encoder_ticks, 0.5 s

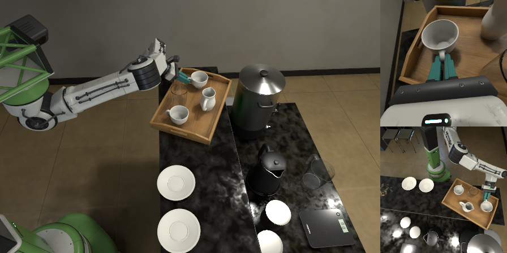R joints 37 103 -112 88 -130 78 107, 972 -111 54, 56 -57 -61, -71 -70 0, 11. Torso joints 573. Camera 225 -726 916, 48 37 -79, 64 -77 3
2470,3220,772,3045,574,2935,3266,11,573

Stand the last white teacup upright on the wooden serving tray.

2469,3215,768,3047,565,2937,3276,51,573
